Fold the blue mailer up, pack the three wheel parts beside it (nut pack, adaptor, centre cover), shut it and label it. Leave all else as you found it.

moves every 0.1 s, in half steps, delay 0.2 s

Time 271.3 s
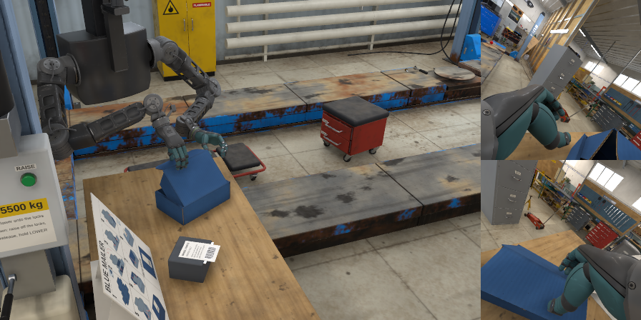C530 R445720621503600498565497424062t515509625i521586626m504586625r488587621e345692608 L480732661518536409402513485036t515479624i521427625m504428625r487427622e468713788

L530494460535532487500t500505500i500495500m500495500r500495500
L533492463533534486500t500504500i500496500m500496500e552450479
Rt500499500 L529492466531534486500t500505500i500495500m500495500r500495500e551446478
Rt500499500 L531492467529534485500i500496500m500496500r500496500
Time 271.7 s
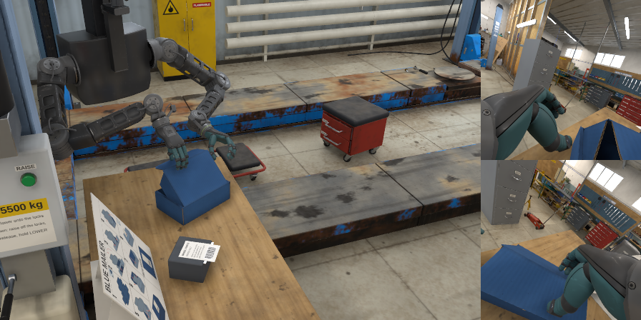C530 R445720621503600498565497424064t515507624i521586626m504586625r488587621e345692608 L485732652502558418404524514047t515484624i521422625m504422625r487422622e479704784

L529494466529536485500t500505500i500495500m500495500r500495500
L526494465530536488500t500504500i500496500m500496500r500496500
L522494463528536487500t500505500i500495500m500495500r500495500
L515496459524540487500t501505500i500496500m500496500r500496500
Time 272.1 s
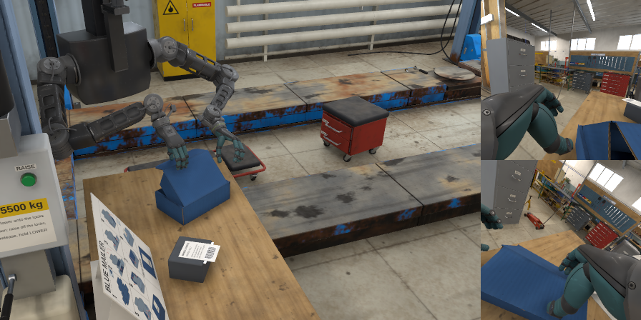C530 R445720621503600498565497424064t515507624i521586626m504586625r488587621e345692608 L491731645490575434415527544057t515489624i521417625m504417625r487416622e488694777

L506500455519544488500t501505500i500496500m500496500r500496500
L499502455517544487500t500504500i500496500m500496500r500496500
L496504454517544487500t500505500i500495500m500495500r500495500
L493504450517546487500t500505500i500495500m500495500r500495500
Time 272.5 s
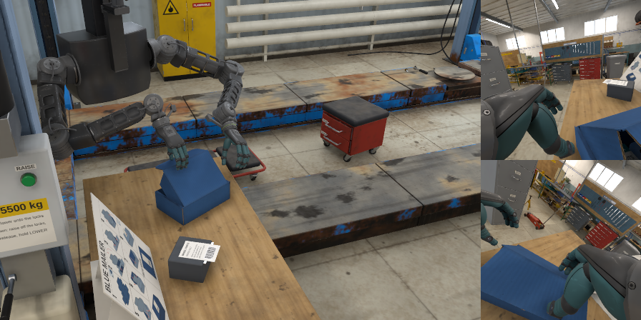C530 R445720621503600498565497424064t515507624i521586626m504586625r488587621e345692608 L493731637480586453436525572068t515495624i521412625m504412625r487411622e494687767

Rt500500501 L493504450516546487500t500505500i500496500m500496500r500496500
L494504453509544486500t500504500i500496500m500496500r500496500
L496504454503544486500t500505500i500495500m500495500r500495500
Rt500501500 L496506454498544487500t500504500i500495500m500495500r500495500
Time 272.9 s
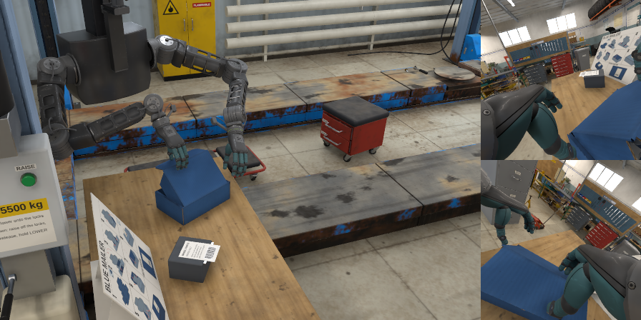C530 R445719621503600498565497424065t515506624i521586626m504586625r488587621e345692608 L492732626476593471466520592079t515500624i521406625m504406625r487406622e497681752

L496504452497542486500t500505500i500496500m500495500r500495500
L495506456497542486500t500504500i500497500m500496500r500496500
L492506459497544486500t500503500i500497500m500497500r500497500
L486508463497546486500m500498500
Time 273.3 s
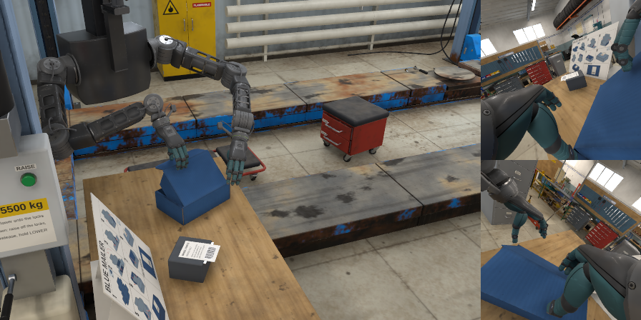C530 R445720621502600498565497424064t515507625i521586626m504586625r488587621e345692608 L491733616478595477500523597091t515506624i521400625m504400625r487400622e494683738

L481508465495548485500
L478510468492550486500
L472512471492550486500
L468514471492550486500
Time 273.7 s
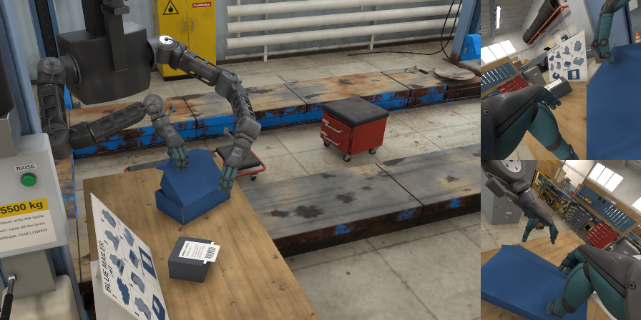C530 R445720621502600498565497424064t515507625i521586626m504586625r488587621e345692608 L488735608480596481536525590096t515508624i521397625m504398625r487398622e487687723

Rt500501500 L467512475492548486500
L478508485496530492500
L493502495499510496500
hold
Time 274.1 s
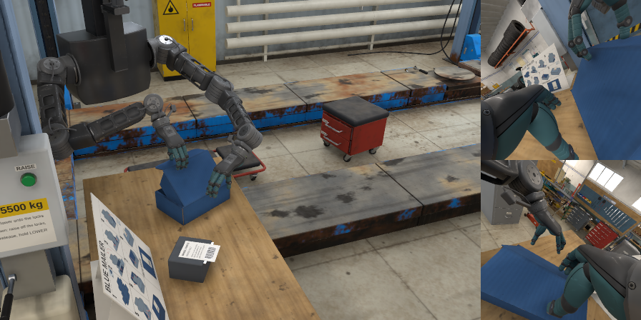C530 R445720621502600498565497424064t515507625i521586626m504586625r488587621e345692608 L481738603482597482567525570096t515508624i521398625m504398625r487398622e478685708

Rt499501500
hold
hold
L497536508
Rt500501499 L495570515e493524506
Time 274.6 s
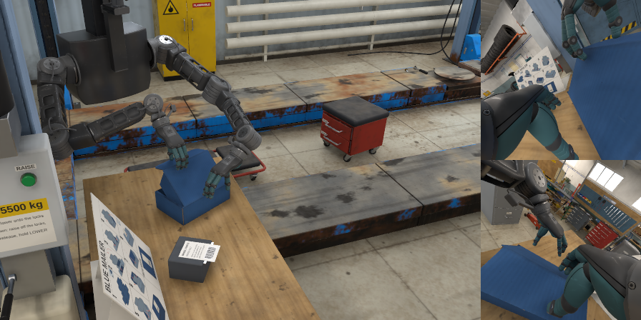C530 R445720621503600498565497424064t515507625i521586626m504586625r488587621e345692608 L481738603483597483568524569096t515508624i521398625m504398625r487398622e478685708

Rt500502499 L491570518
L494546517500498500500
L493522514
R502502501497500497500t500502501i500501500r500498500 L491508514
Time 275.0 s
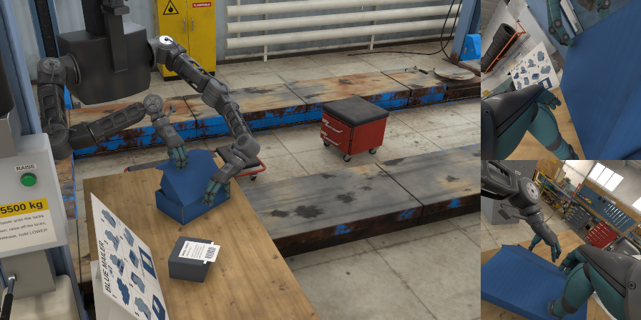C530 R445720622502600498565497424063t515508624i521586626m504586625r488587621e345692608 L480750606483597483568524569096t515508624i521398625m504398625r487398622e477690710

R500508506487498489500i500498500m500499500e486502497 L493502508
R498518512478498479500t501504501i500496500m500497500r500497500e477510498
R498520512474500473500
R497520509472500471500t501505500i499500500m500499500r500496500
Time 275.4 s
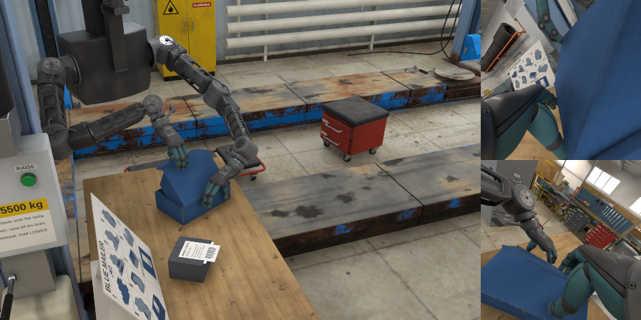C530 R445720622508599491565488425063t514508624i521586626m504586625r488585621e342693607 L479752608483597483568524570096t515508624i521397625m504398625r487398622e479692713

R498518506473500469500t502515498i500495499m500496499 L499500502500500500500i501501500
R499518502472502471500t502521498i500491499m500494499r500496500
R503518499472502471500t503529494i500485498m500491498r500496500
R503516499474502471500t503527494i499486498m500490499r500495500e486518510
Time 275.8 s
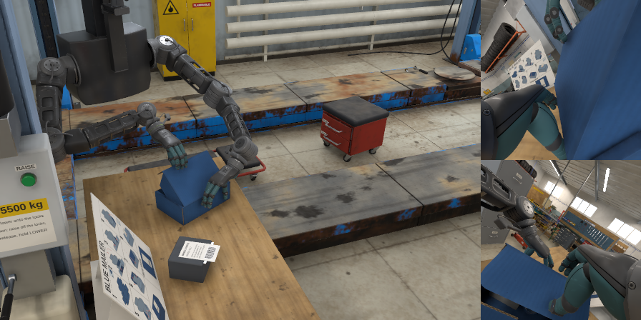C530 R445724623529592472559460430052t514514624i521581625m504582625r488581621e337698609 L478752608483597483567524570095t515508624i520398625m504398625r487398622e479692714

R501516498476502472500t503524493i500484497m500489498r500494500e490516509 Li502499500
R500516500477502475500t501512497i500487498m500489499r500491500e492518510 L497500501
R500512500487502484500t500502500i500492499m500493499r500491500
Rt499498502i500496500m500496501 Li502499500
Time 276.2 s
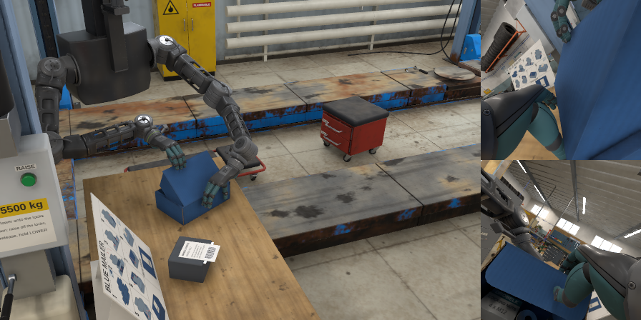C530 R446726622546577456548437439021t516536620i521571624m504573624r488576621e334702611 L478752608483597483567524570095t515508624i520398625m504398625r487398622e479692714

Rt499496502i500500501m500499501r500499500
R500504500500500500500t499495502i500502501
R500506500t500494501i500503500
Rt500494501i500503500m501500500
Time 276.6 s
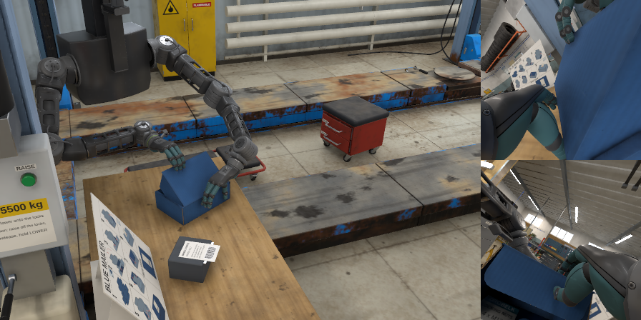C530 R447726622549573452545432442021t515533622i521568625m504570625r488571622e334702611 L478752608483597483567524570096t515508624i521397625m504398625r487398622e479692714

Rt500495501i500503500m501501500
Rt500496501r499500500 Li502501500
Rt501496501i500502500
Rr500499500 Li502501500
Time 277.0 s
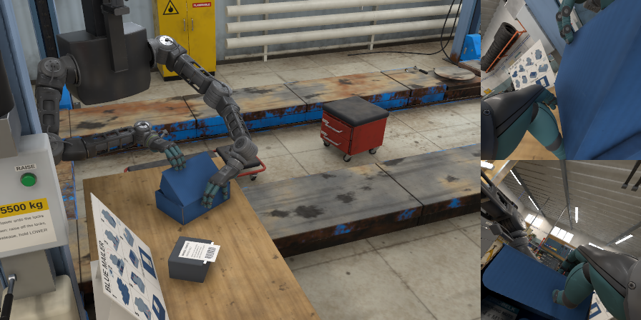C530 R447726622549573452545432442030t514527623i521572625m504571625r488572622e334702611 L478752608483597483567524570096t515508624i521397625m504398625r487398622e479692714

hold
Li502499500
hold
R497512503492502493500t501503500i500498500m500499500
R490526509482504480500t501505500i500497500r500498499 Li502499500
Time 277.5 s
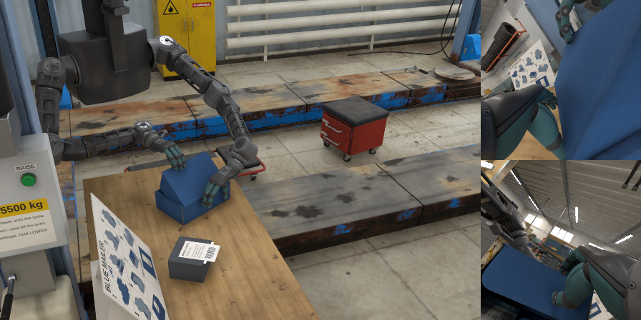C530 R447726622549573452545432442033t514524624i521573625m505571625r488572622e334702611 L478752608483597483567524570095t515508624i521399625m504398625r487398622e479692714

R486538514479504475500t501505499
R484542515485502477500m500498499
R490532511490502486500r500498500
R495516507t501504500i500498500m500496499
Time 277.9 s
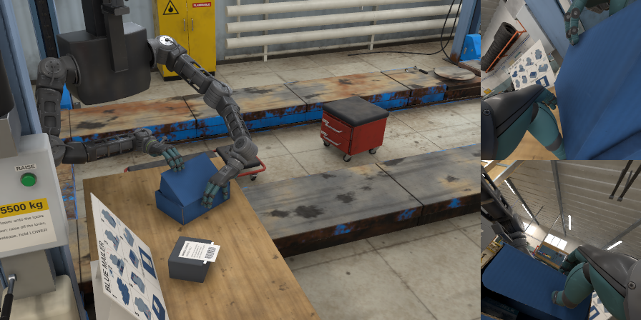C530 R445731624557560444534421450030t514526624i521570625m505572625r487573622e333708615 L478752608483597483567524570096t515508624i521397625m504398625r487398622e479692714

R499506502499500497500
Rr500497499
Rt502505499 Li502501500
Rr500497499
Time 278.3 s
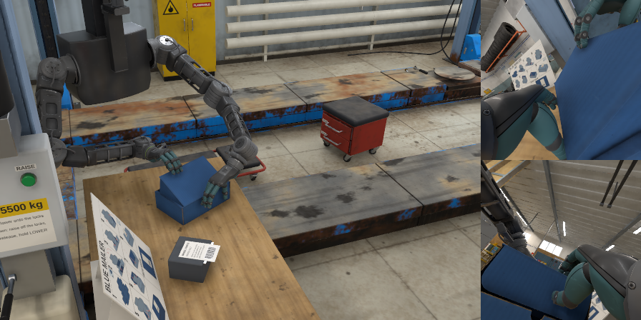C530 R444734625559555442530418452030t514525624i521570625m505571625r487573622e332709616 L478752608483597483567524570096t515508624i521397625m504398625r487398622e479692714

R497504503509502505500e501494496
R492510505520502516500r500498500
R490514505525498526500t502506499i500498499m500496499 Li501499500
R490512503526494533500t501505499
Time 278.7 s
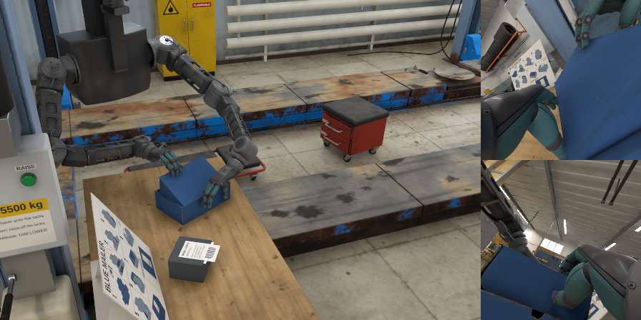C530 R443735625556563446534423446029t514526624i521569625m505571625r487573622e332708615 L478752608483597483567524570095t515508624i522398625m504398625r487398622e479692714

R494506500527490536500t500502500i500499500m500498500r500499500e493474478
R496504501527488537500t499498500i500501500m500501500r500501500
R496506501523488536500t499494500i500504500m500503500r500504500 Li500501500
R495510502519488530500t499498500i500501500m500501500r500499500
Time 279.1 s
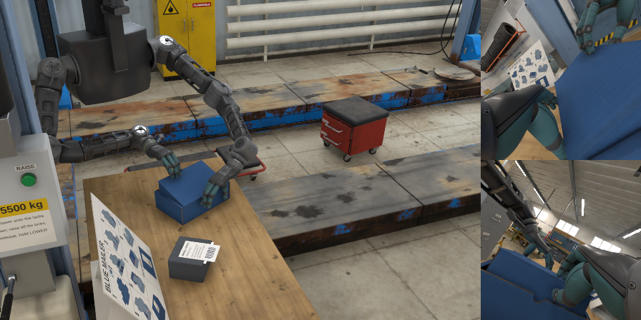C530 R441737626539584463555446436026t515528624i521569625m505571625r487572622e330703611 L478752608483597483567524570096t515508624i522397625m504398625r487398622e479692714

R496518505514492520500t500497500i500502500m500501500r500501500
R496526505507496509500t500498500i500502500m500501500
R495532507t500492500i500506500m500506500r500506500e499504504
R493536508t500492501i500506501m500507500 Li500501500
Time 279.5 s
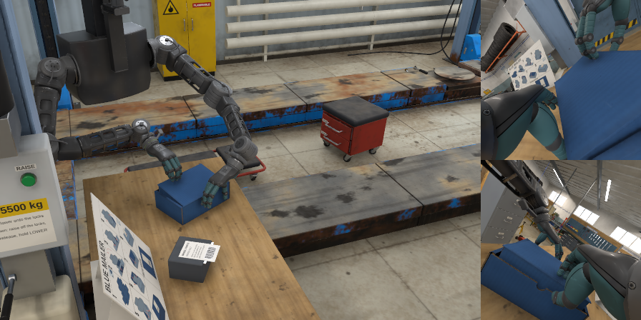C530 R440741627527593474567462436034t514524624i521572625m505574625r487573622e330701610 L478752608483597483567524570095t515508624i521399625m504398625r487398622e479692714

R496528505m499506500 Li500502501
Rt501498501i500501501r500501500 Li500502501
R500488500t501500500m500498500r500499500 Li500503501
R500464500t501502500i500499500m500499500 L500500500
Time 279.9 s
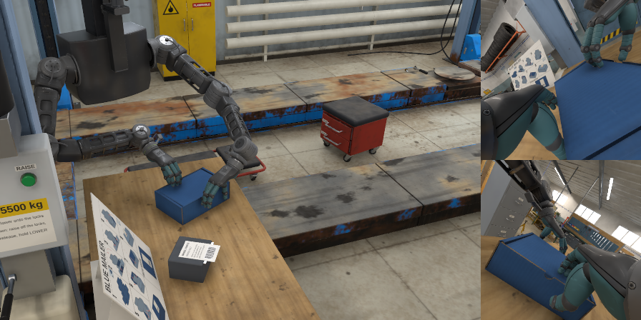C530 R439746628528593474567462436048t514516625i521577625m504581625r487578622e330703611 L478752608483597483567524570095t515508624i521399626m504398625r487398622e479692714

R503444499t500501500m500495501r500498500
R503440499t500503499i500497499m500501500r500499500e509476486
R501456498t500507499i500496499m500499500
R501480498t500499500i500500501m500498500
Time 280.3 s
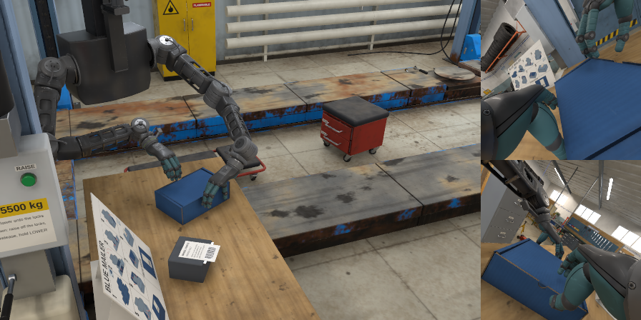C530 R439736628527593474567462436044t515518624i521576625m504578626r487576622e331699609 L478752608483597483567524570093t515508624i521402626m504398625r487398622e479692714

Rt500498500i500501500 Li500498500
Li500497499
Rt500499500m500498500r500499500 Lt500499500m500501500
R493494506 L503492497t500496501i501500500r500502500
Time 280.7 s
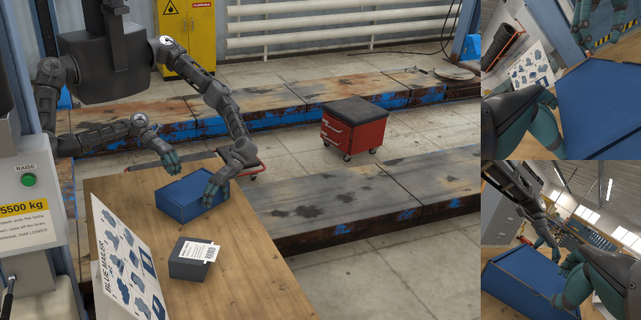C530 R439733628527593474567462436042t515518624i521575625m504576626r487576622e331698608 L478752608483597483567524570094t515508624i521400626m504398625r487398622e479692714

R486484514m500498500r500498500 L508480490t500491502i500503501m500503500r500505500
R480478518t500502500i500499500 L510470489t500484503i500508502m500505501
R480478518t501507499i500496500m500498499r500498500 L508470495t501475502i499513502m500507501r500504500
R480478518t500503500i500499500 L508468501t500502499i500501499m500505500r500503500
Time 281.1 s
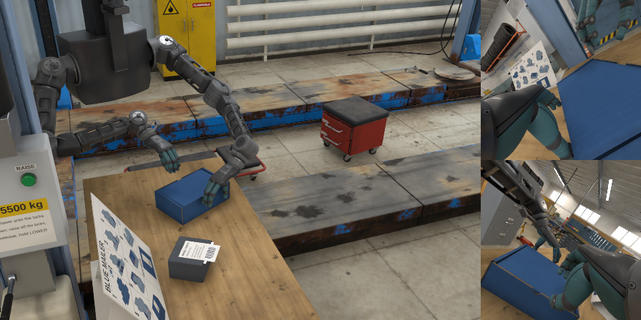C530 R436730630527593474567462436041t515519624i521575625m504574626r487575622e330698608 L480748606483597483567524570084t515500626i521403627m504401625r487402622e479690712

R480478518t500509499i500496500m500496499r500498500 L507466505t500509497m500503499r500504500
R480478518t499500500i500499500m500499500 L506466507t499513497i500495498m500503499r500504500
R482478519t500506499i500496500m500498500r500498500 L507466509t500503499i500501499m500504500r500504500
R482478521t500499500i500500501m500501500e506492496 L507468511t500497500m500505500r500504500
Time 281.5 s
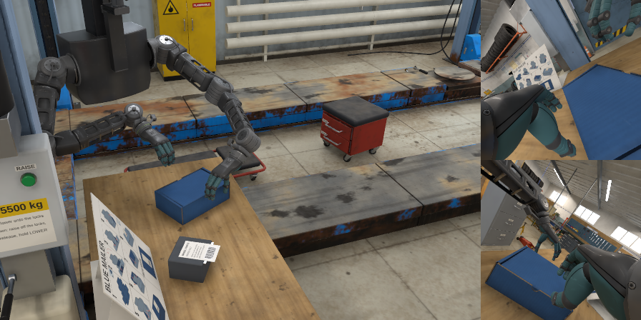C530 R432726634527593474567462436030t515526623i521571625m504571624r488573622e329698608 L481741607483597483568524570079t515500625i521405626m504406625r487406622e481688714

R480478520t500504500i500498500m500499500 L509472512t500495500i500504500m500505500r500504500
R486484514t500499501i500499500 L508478514502500501500i500505500m500504500r500505500
R493492506t500497501i500500499m500499501 L509482516505500498500t500497500m500504500r500505500
Ri500501500 L509486522510500495500t500496500i500504500m500504500r500505500e516480514
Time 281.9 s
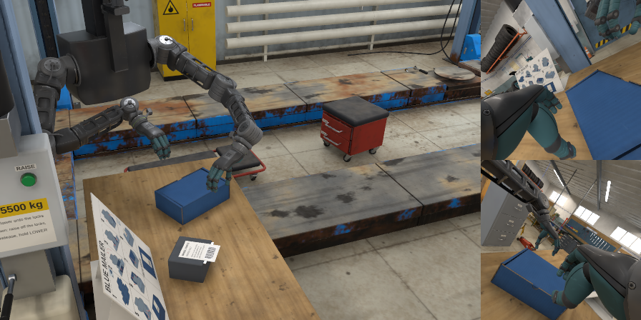C530 R428721638527593474567462436028t515527624i521570625m504571625r488572622e330697607 L483735610483597483567524570070t515496625i521409626m504412625r487411622e485686718

L508486531512502496500t500496500i500504500m500504500r500504500e518478520
L506486541513502494500i500504500m500505500r500504500
Rt500499500 L507486551513502494500t500496500i500504500m500505500r500504500
L506488560513502494500t500496500i500505500m500505500r500505500
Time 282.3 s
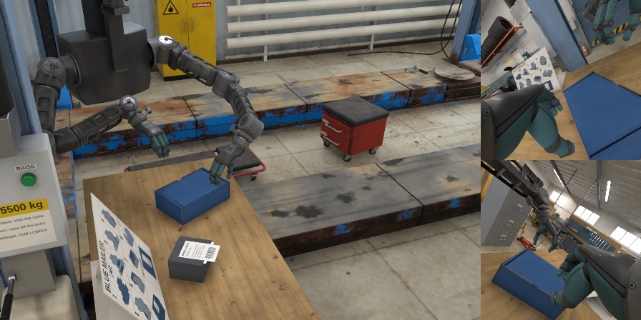C530 R428721639527593474567462436032t515524624i521571625m504571626r488572622e330697607 L485732617487599491569515571061t515492625i521414625m504417625r487416622e489682722

L506490566515500495500t500496500i500505500m500504500r500504500
L504492572515500495500t500496500i500505500m500504500r500505500
L504494576515502495500t500496500i500505500r500503500
L503496556510502497500t500496500i500504500
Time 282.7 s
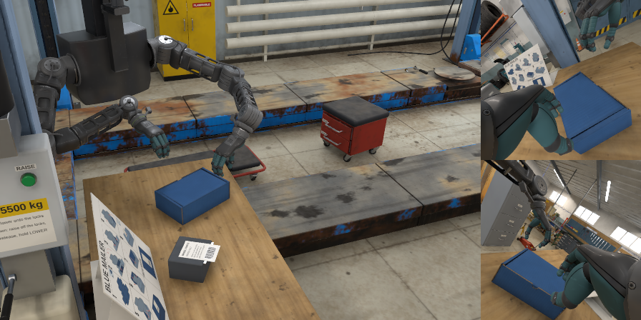C530 R428721639527593474567462436032t515523624i521571625m504571626r488572622e330697607 L486729631492600501570505572051t515487625i521420625m504422625r487422622e494679734

L502498524504500499500t500500499i500501500
Lt500494499i500503499m500502499
Lt500499500i500501500m499500500
Lt500495500i500504500m500501500
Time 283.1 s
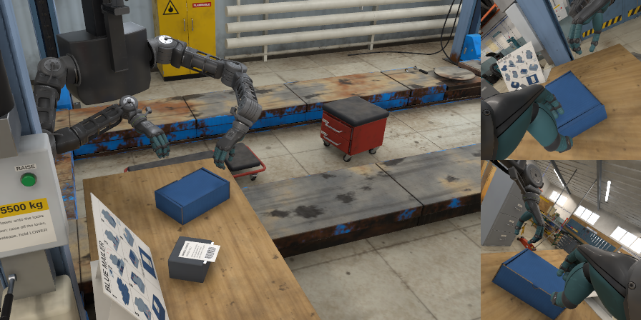C530 R428721639527593474567462436032t515523624i521571625m504571626r488572622e330697607 L487729639494600506570500571045t515484624i521424625m504424625r487423622e496678739

R500496500 L500496500t500500501i500499501m500499501e503486499
R500482500e502484501 L500482500e502476501
R501466498e502468501 L500466500t500501500e500468500
R502454501e503458499 L500454500e500460500
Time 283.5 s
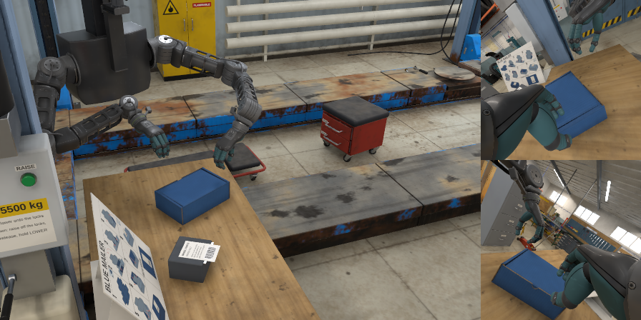C530 R428719639527593474567463436032t515523624i521571625m504571626r488572622e330695607 L486727639494600506570500571042t515482625i521425626m504424626r487423622e496676739

R500450500e504456499 L500448500e500456500
R500456500e502460501 L500454500e500458500
R500460500e502460501 L500460500e500460500
R500462500e502460501 L500462500e500460500
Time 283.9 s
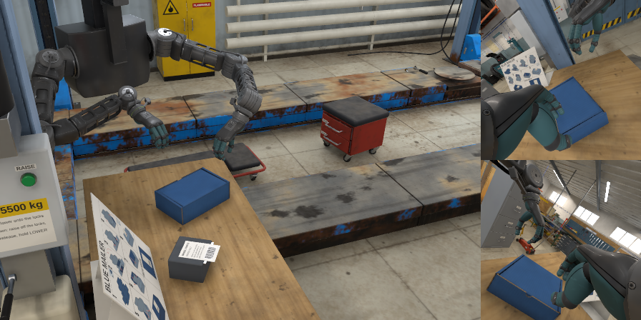C530 R428709639527593474567462436032t515523624i521571625m504571626r488572622e330686607 L486717639494600506570500571043t515482624i521424626m504424626r487423622e496667739

R500462500e500462500 L502464501e500462500
R500464500e499464502 L502464501e500462500
R500470500e499464502 L500470500e498464499
R500484500e497472501 L500484500e499474497
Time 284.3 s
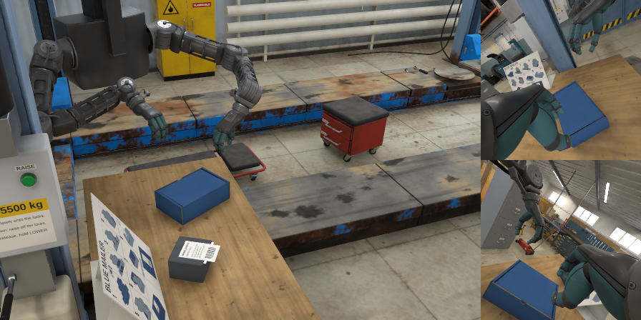C530 R428701639527593474567462436032t515523624i521571625m504571626r488572622e330678607 L487709639494600506570500571043t515482624i521424626m504424626r487423622e496658739

Re497488501
hold
hold
hold
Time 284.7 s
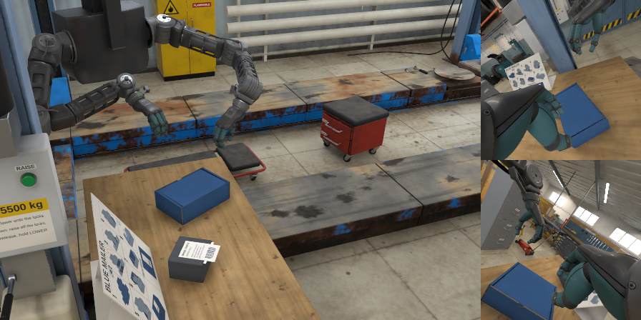C530 R428699639527593474567463436032t515523624i521571625m504571626r488572622e330674607 L486707639494600506570500571043t515482624i521424626m504424626r487423622e496655739

hold
R500500500499500502500
R498504499501498504500
R498512499501496509500
R496520501501494515500e501508504
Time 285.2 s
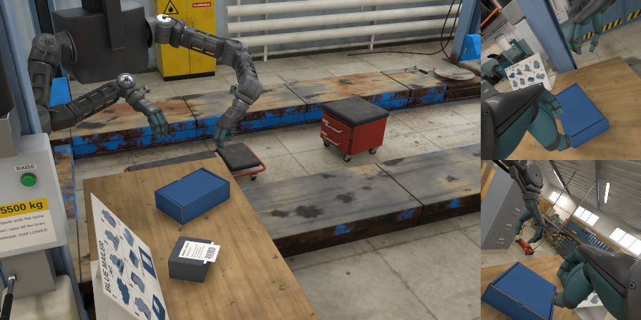C530 R428699639526593474568464436032t515523624i521571625m504571626r488572622e330674607 L487707639494600506570500571043t515482624i521424626m504424626r487423622e496655739

R492528504503490522500e500510506
R490536505502486529500e498512506
R488540504504482531500e497512508
R486544508507478534500e497512508
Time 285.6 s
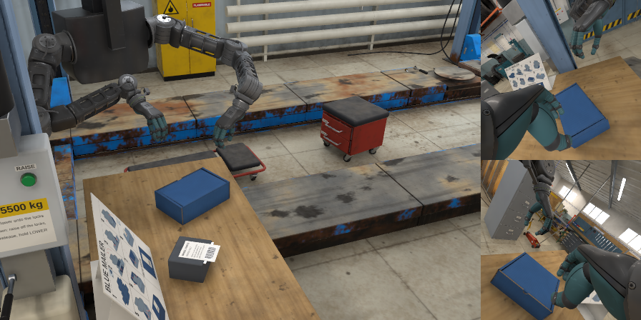C530 R426705639512596477577476441032t515523624i521571625m504571626r488572622e330676608 L487707639494600506570500571043t515482624i521424626m504424626r487423622e496655739

R483546511510474538500e497514509
R479548516513470541500e497516509
R475548521517464540500e496516511
R472546524520460539500e493518512
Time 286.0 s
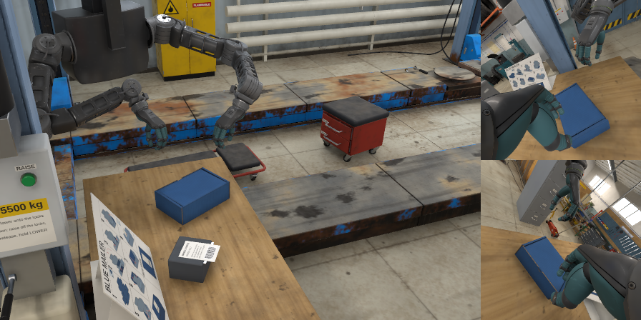C530 R421715642488598484590503457032t515523624i521571625m504571626r488572622e329679610 L487706639494600506570500571043t515482624i521424626m504424626r487423622e496655739

R473540528523456536500e494518511
R474534531529450532500e493520512
R474528535535448526500e492522516
R475522538540446519500e492520516
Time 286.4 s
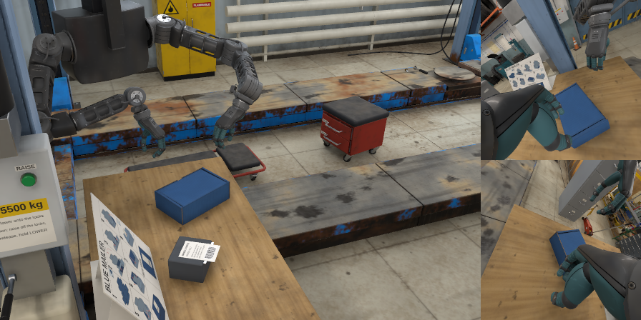C530 R414724648466594493594534492032t515523624i521571625m504571626r488572622e328683613 L487707639494600506570500571043t515482624i521424626m504424626r487423622e496655739

R477516539543446511500e492520516
R482508538547446505500e491522518
R486498538550448497500e493522519
R491492537552452487500e491520518
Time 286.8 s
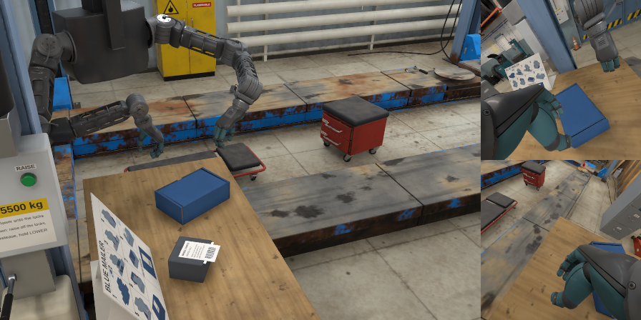C530 R409728657457590506583537541032t515523624i521571625m504571626r488572622e326688617 L486707639494600506570500571043t515482624i521424626m504424626r487423622e496655739

R494488534552456481500e491520518
R495484530550460474500
R498482529550464469500
R498482529547466466500
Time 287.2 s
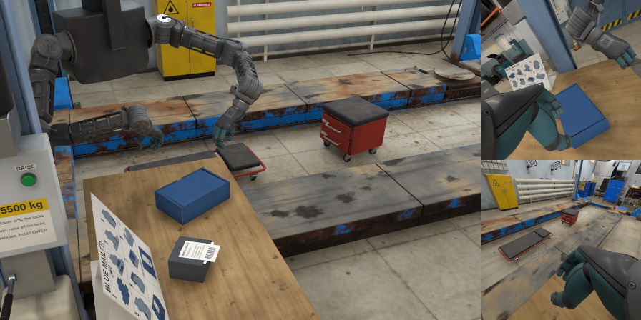C530 R408725666464589527565503576032t515523624i521571625m504571626r488572622e324692621 L487707639494600506570500571043t515482624i521424626m504424626r487423622e496655739

R499484527543470465500
R499484527541474464500e498518523
R497486526538478465500e499516521
R496488524534480466500e501518522
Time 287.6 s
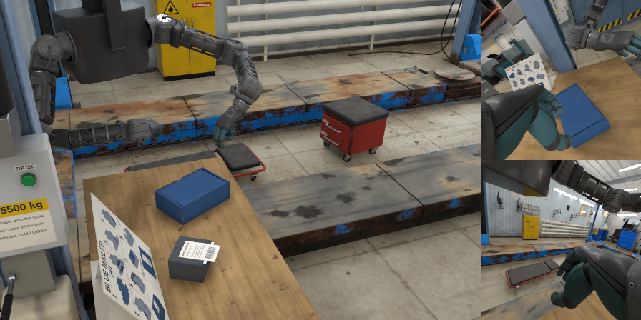C530 R408721673478584550542462582032t515523624i521571625m504571626r488572622e323697626 L487706639494600506570500571043t515482624i521424626m504424626r487423622e496655739

R496488524531484467500e500518523
R496488522529486468500e501516522
R496490518526488471500e501514520
R497492514522492476500e500512517
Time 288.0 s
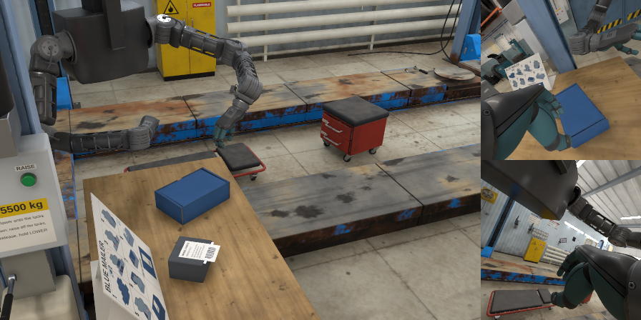C530 R408718679491573568518435573032t515523624i521571625m504571626r488572622e323701631 L487707639494600506570500571043t515482624i521424626m504424626r487423622e496655739

R498494512518494479500e500508513
R498494510514496484500
R499496508510498489500
R499498504505498493500
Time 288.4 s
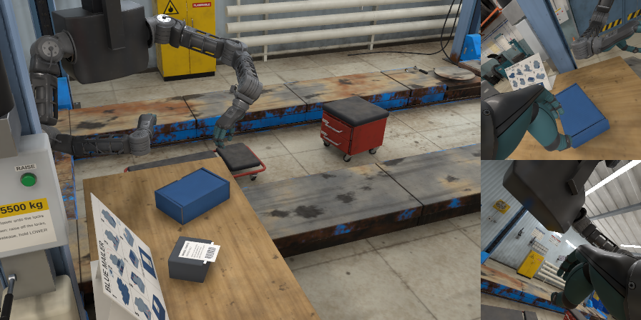C530 R407716682499564577503423564032t515523624i521571625m504571626r488572622e323703634 L487706639494600506570500571043t515482624i521424626m504424626r487423622e496655739

hold
R500500500500500500500
hold
R500500500
hold
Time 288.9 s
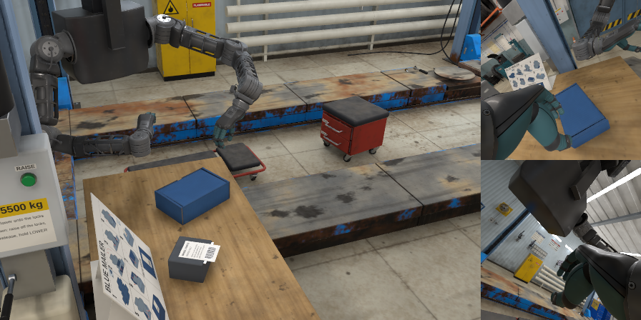C530 R407715682500562579500421562032t515523624i521571625m504571626r488572622e323703635 L487707639494600506570500571043t515482624i521424626m504424626r487423622e496655739

B501500504
B502499512
B504498522
B506498531
B507497540
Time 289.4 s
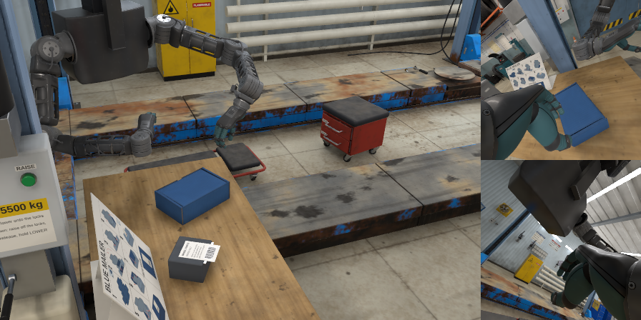C530 R408715683498562579499421562032t515523624i521571625m504571626r488572622e327703632 L489707641493600506568500573043t515482624i521424626m504424626r487423622e496655743

B508496549
L498500499 B510496557
B511495563
B511493569
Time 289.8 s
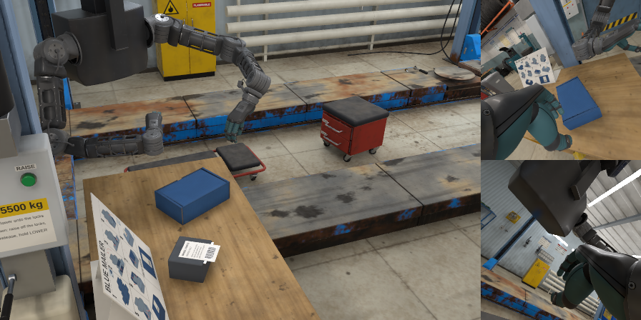C530 R414715685488562578491421561032t515523624i521571625m504571626r488572622e342703624 L499707655493600505558500581043t515482624i521424626m504424626r487423622e493655758

B511492573
B511492577
B511491579
B510490580
